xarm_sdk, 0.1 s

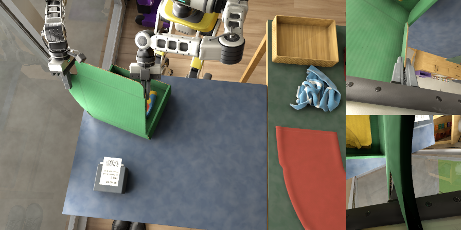R 598 -242 278, 52 17 -84, 81 23 55, 0. L 521 46 271, 70 25 -67, -37 93 -4, 3. Base. Camera 819 286 1220, -27 -12 -96, -39 92 0
right.set_servo_cartesian([597.7, -242.3, 277.8, 146.8, -1.3, 106.5])
right.set_gripper_position(0)
left.set_servo_cartesian([520.8, 45.8, 270.8, -176.5, 48.0, -155.7])
left.set_gripper_position(24)
base.move(0.0, 0.0, 0.0)

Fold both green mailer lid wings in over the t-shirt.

right.set_servo_cartesian([594.5, -250.6, 293.0, 148.8, -3.7, 104.4])
right.set_gripper_position(116)
left.set_servo_cartesian([521.6, 46.8, 269.3, -178.5, 48.3, -156.8])
left.set_gripper_position(0)
base.move(0.2, 0.0, 0.0)
